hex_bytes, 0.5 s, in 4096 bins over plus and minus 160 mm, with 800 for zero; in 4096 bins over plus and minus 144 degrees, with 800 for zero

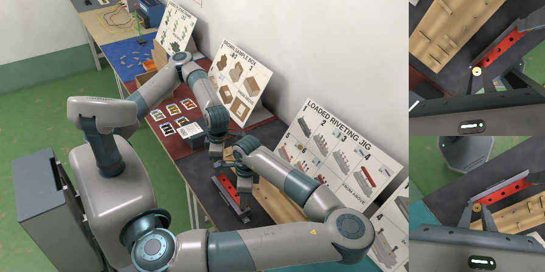R 97 898 633, 0 100 0, 12 0 99, 25. L 15 896 785, 0 100 0, -12 0 -99, 25. Base. Camera 1804, -3 68 74, 100 4 0

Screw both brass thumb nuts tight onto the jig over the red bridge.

7FF8018048027FEB6BFFF7FF7FB803800800B6AFFF800800800
